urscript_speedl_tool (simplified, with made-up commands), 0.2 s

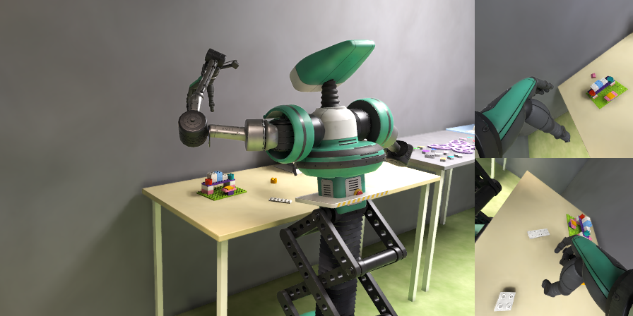R 308 577 2011, 0 100 1, -95 0 -32, 44, tips 15 6 120, 15 88 121, 6 44 74, -10 40 66, -22 39 59. L -126 263 1841, 0 100 0, 57 0 -82, 96, tips 15 12 123, 21 -106 124, 4 -106 125, -13 -107 122, -28 -104 102. Base. Camera 1428, 0 25 97, 100 -2 0

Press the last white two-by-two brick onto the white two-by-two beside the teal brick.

right: speedl(in_tool([0.095, -0.197, 0.075, -0.02, 0.02, -0.66]), a=5)
right: rq_move(137)
right: set_thumb([0.000, 0.000, 0.000])
right: set_index([0.000, 0.000, 0.000])
right: set_middle([0.000, 0.000, 0.000])
right: set_ring([0.000, 0.000, 0.000])
right: set_little([0.000, 0.000, 0.000])
left: speedl(in_tool([0.000, 0.000, 0.000, 0.00, 0.00, 0.00]), a=5)
left: rq_move(0)
left: set_thumb([0.000, 0.000, 0.000])
left: set_index([0.000, 0.000, 0.000])
left: set_middle([0.000, 0.000, 0.000])
left: set_ring([0.000, 0.000, 0.000])
left: set_little([0.000, 0.000, 0.000])
set_base([0.000, 0.000, 0.00])
